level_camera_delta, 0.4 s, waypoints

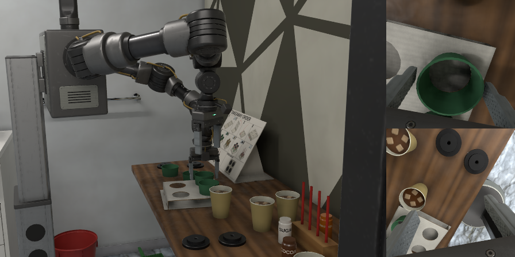R 43 327 1331, 0 100 0, -59 0 -80, 93. L 38 543 1707, 0 100 1, 99 0 15, 93. Base. Camera 614, 0 20 98, 100 1 0

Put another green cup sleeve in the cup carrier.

R500500500500500500500 L499479501 B500500500
